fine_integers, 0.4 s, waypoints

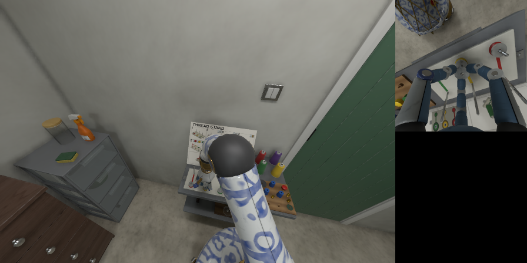R 401 248 61, -1 -1 -100, 77 64 -1, 22, tips 0 -18 145, 18 9 146, -16 10 145. Base. Camera 21 177 784, 73 23 -65, 30 -95 0
40074,24760,6148,-13334,-28369,174,2237,0,-1813,14550,1782,947,14603,-1632,1020,14542,0,0,0

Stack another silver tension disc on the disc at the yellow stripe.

40075,24683,5638,-13338,-28367,171,753,100,-412,13850,-416,-152,13304,169,121,13543,0,7,0
